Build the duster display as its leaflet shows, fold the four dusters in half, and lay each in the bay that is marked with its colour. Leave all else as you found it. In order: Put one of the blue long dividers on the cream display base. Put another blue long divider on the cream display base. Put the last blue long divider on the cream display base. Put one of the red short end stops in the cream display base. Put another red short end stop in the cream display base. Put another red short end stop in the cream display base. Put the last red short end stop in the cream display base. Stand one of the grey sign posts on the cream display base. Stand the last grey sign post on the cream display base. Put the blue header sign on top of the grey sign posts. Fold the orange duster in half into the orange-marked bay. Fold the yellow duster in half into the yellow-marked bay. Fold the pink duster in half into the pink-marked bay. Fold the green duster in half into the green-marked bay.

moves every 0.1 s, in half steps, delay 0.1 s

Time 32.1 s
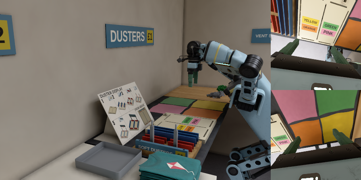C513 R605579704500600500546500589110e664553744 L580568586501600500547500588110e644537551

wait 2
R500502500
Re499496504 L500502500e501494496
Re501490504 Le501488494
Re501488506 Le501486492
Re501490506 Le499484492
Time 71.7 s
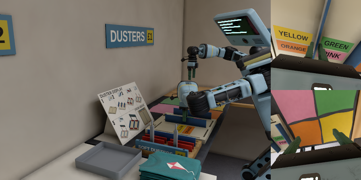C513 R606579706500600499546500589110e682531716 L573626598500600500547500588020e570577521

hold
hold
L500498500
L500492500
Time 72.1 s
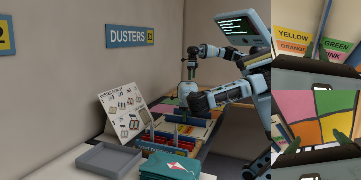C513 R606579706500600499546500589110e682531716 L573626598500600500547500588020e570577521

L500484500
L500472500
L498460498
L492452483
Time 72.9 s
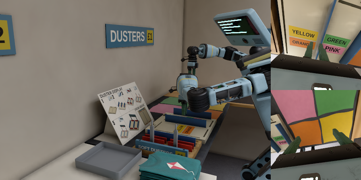C513 R607579706500600499546501589110e682531716 L568614589500600500547500588020e570570509

L459500418e519484422
L459502420e522486426
L457500419
L459500418
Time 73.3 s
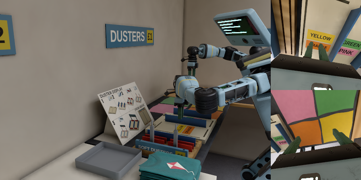C513 R606579706500600499546501589110e682531716 L559614570500600500547500588020e575567493

L459500418
L459500418
L459500418
L459500418
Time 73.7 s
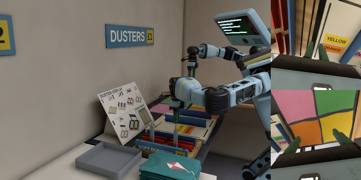C513 R606579706500600499546501589110e682531716 L550614552500600500547500588020e582563480

L461504420
L469522435500500502500
L478540455
L489548478
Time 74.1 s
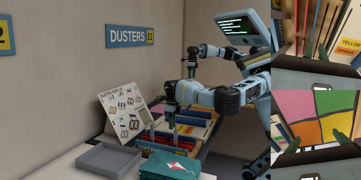C513 R607579706500600499546501589110e682531716 L542617537499600500548500588020e588562473

L495546493
L500534502
L500520500
L500508500
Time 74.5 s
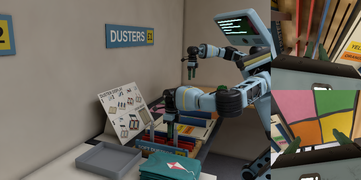C513 R606579706500600499546500589110e682531716 L541626535499600500548500588020e588564473

L500502500
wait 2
L500500502
L498500502500500498480
Le498492502
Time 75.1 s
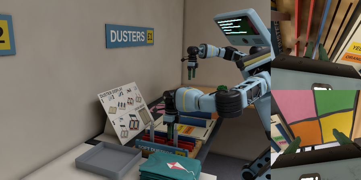C513 R606579706500600499546500589110e682531716 L541626535499600500547500588020e588564474

hold
L500500500
hold
hold
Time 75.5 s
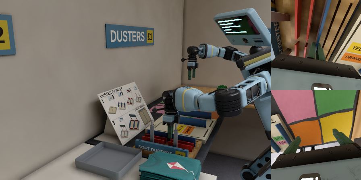C513 R606579706500600499546500589110e682531716 L541626535500600500547500588005e587563474

L500496500
L500490500
L500480500
L500470502
L503462506
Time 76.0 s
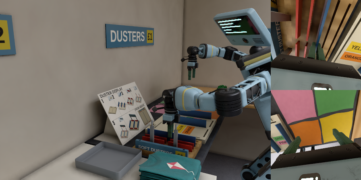C513 R606579706500600499546500589110e682531716 L541623535500600500548500588005e587562474

L508460515
L516472532
L523488550
L526498556
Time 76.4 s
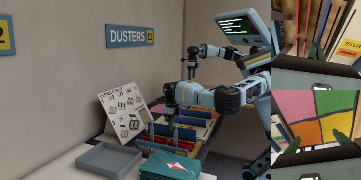C513 R606579706500600499546500589110e682531716 L544617540500600500547500588005e585562476

L527500554
L527500554
L527498554
L523500552
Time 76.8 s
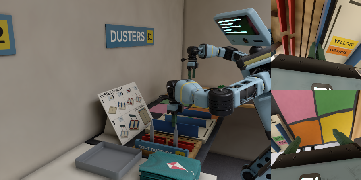C513 R606579706500600499546500589110e682531716 L550617553500600500547500588005e581565483

L522502545e482504530
L516510532
L509516519
L505516509
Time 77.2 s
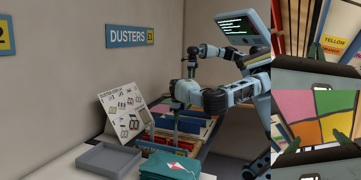C513 R606579706500600499546500589110e682531716 L554618561500600500548500588005e578567488

L502512502
L500506500
hold
hold
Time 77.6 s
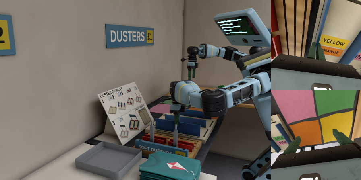C513 R606579706500600499546500589110e682531716 L554620562500600500547500588005e578568488

L498502498
L498506498
L500510500
L500510500
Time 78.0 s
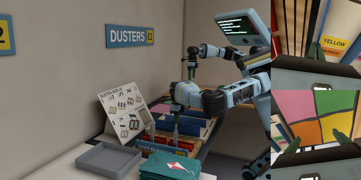C513 R606579706500600499546500589110e682531716 L554622562500600500547500588005e578568488

L500512500
L500512500
L500512500
L500512500
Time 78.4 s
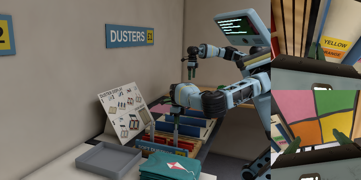C513 R606579706500600499546500589110e682531716 L554624562500600500547500588005e578569488

L500512500
L500512500
L500510500
L500506500
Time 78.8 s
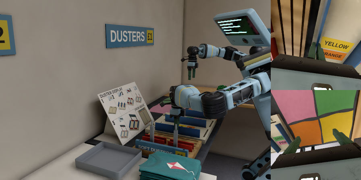C513 R607579706500600499546500589110e682531716 L554626562500600500547500588005e578570488

hold
hold
L500504500
L500502500500500500515
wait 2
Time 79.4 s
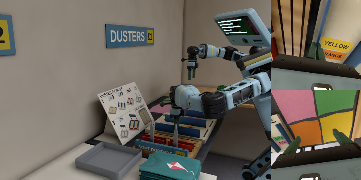C513 R606579706500600499546500589110e682531716 L554626562500600500547500588015e578570488

hold
hold
hold
L500496500
L500488500
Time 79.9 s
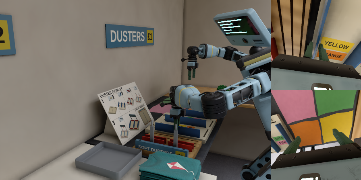C513 R606579706500600499546500589110e682531716 L554626562500600500547500588020e578570488

L500476500
L500466498
L499456492
L499454482
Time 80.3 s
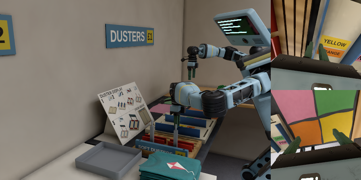C513 R606579706500600499546500589110e682531716 L554619561500600500547500588020e578567488

L500468458
L499484437
L498496427
L500500429
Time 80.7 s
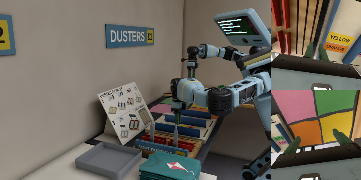C513 R606579706500600499546501589110e682531716 L554615549500600500547500588020e584563478

L498500429
L498500427
L498500427
L498502427
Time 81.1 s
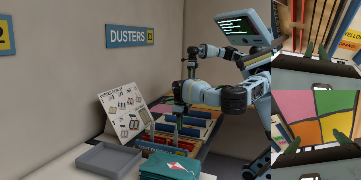C513 R606579706500600499546501589110e682531716 L553615533500600500548500588020e593558467

L498510431
L498518439
L500536460
L501550482500500502500
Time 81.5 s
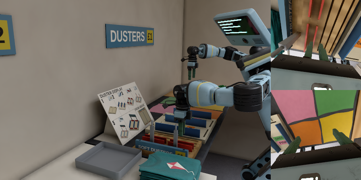C513 R607579706500600499546501589110e682531716 L553619521500600500548500588020e601555461

L501550496
L498538500
L500526500
L500514500
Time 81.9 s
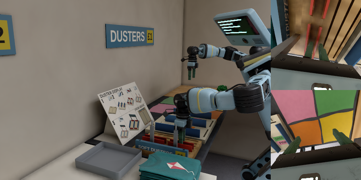C513 R606579706500600499546500589110e682531716 L553628520499600500548500588020e600556461

L500506500
hold
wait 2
L500500502
L500500502500500500480
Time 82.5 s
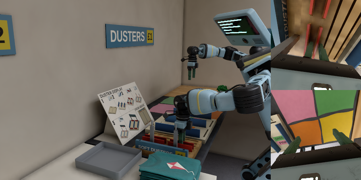C513 R606579706500600499546500589110e682531716 L553629520499600500547500588020e600556461

hold
hold
hold
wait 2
L500494500
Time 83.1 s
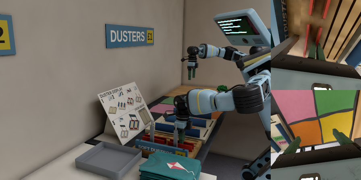C513 R606579706500600499546500589110e682531716 L553629520499600500547500588005e600556461

L500486500
L500474500
L500460500
L500446500
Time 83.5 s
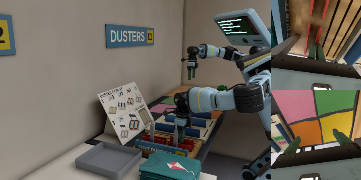C513 R606579706500600499546500589110e682531716 L553623520499600500548500588005e601555460

L501436504500500498500
L510440516500506498500
L518452531500516500500
L526472546500524500500
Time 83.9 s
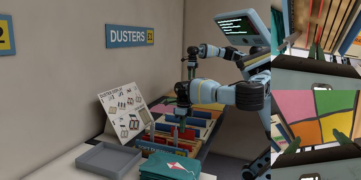C513 R606579706500600499546500589110e682531716 L555611523499600500552500585005e600554461

L534490557500530500500
L536498560500532500500e473510522
L536500562500532500500e470508524
L536500562500532500500
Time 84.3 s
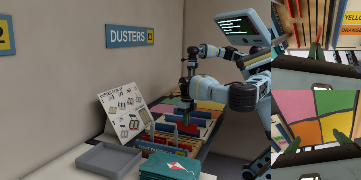C513 R606579706500600499546500589110e682531716 L562609536499600500571501571005e595556465

L538502562500532498500
L536502562500532498500
L536500560500532500500
L536498558502532500500
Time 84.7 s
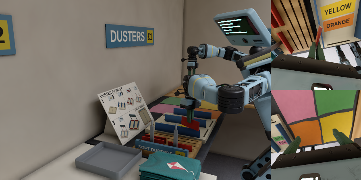C513 R606579706500600499546500589110e682531716 L571610549499600500586500551005e587560474

L537500556502532500500
L537500556500530500500
L537500554500530500500
L537500552500532500500
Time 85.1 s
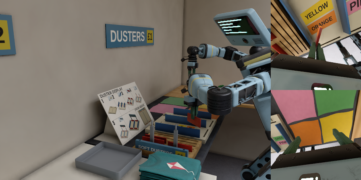C513 R606579706500600499546500589110e682531716 L579609562499600501596500529005e580565485

L537500550500532500500
L543500554500532500500e471510563
L550500562500532498500
L552500562500532498500
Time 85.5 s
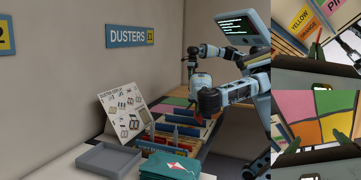C513 R606579706500600500546500589110e682531716 L588609574500600501600500505005e573568499

L554500560500532500500
L555500556502530500500e481502580
L555500554502532500500e481484576
L553498552500532500500e487486579
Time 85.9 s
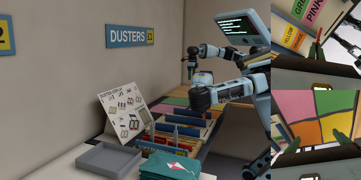C513 R606579706500600499546500589110e682531716 L600610586499600501598501480005e569568516

L554500550500532500500e493498580
L554502548500532498500
L550506545500530498500
L536524533502520500500
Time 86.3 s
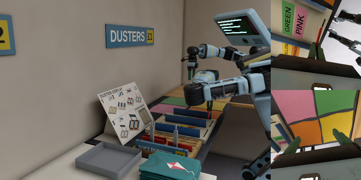C513 R606579706500600499546500589110e682531716 L612610597500600501590500457005e568569534

L522544519502510500500
L509550507500506500500
L502544500
L500530498
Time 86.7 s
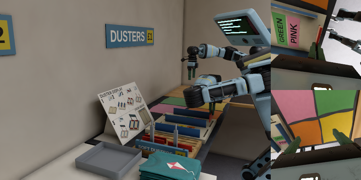C513 R606579706500600499546500589110e682531716 L615620599500600501588501452005e570574537

L500518498
L500508500
hold
hold
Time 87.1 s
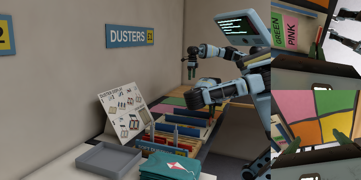C513 R606579706500600499546500589110e682531716 L615622599500600501588501452005e570576536

L500502500
L500506500
L502510500
L502512500
L500512498
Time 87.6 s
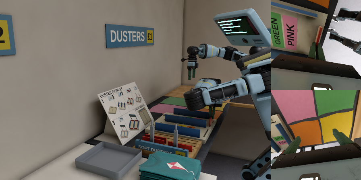C513 R606579706500600499546500589110e682531716 L615624599500600501588501452005e570577536

L500512498
L500514500
L500514500
L500512500
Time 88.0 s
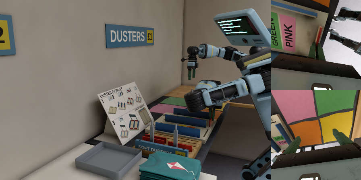C513 R606579706500600499546500589110e682531716 L615627599500600501588501452005e571579535

L500512500
L500510500
L500508500
hold
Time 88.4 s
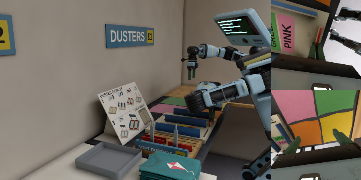C513 R607579706500600499546500589110e682531716 L615629599500600501588501452005e571579535

hold
L500502500
L500500500500500500515
hold
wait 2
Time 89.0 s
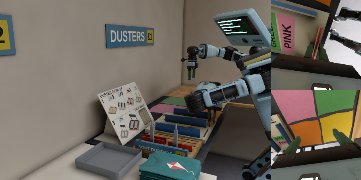C513 R606579706500600499546500589110e682531716 L615629599500600501588501453020e571579535

hold
hold
hold
hold
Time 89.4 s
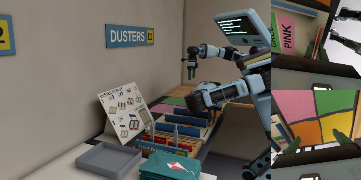C513 R606579706500600499546500589110e682531716 L615629599500600501588501452020e571579535

hold
hold
L500494500
L500484500
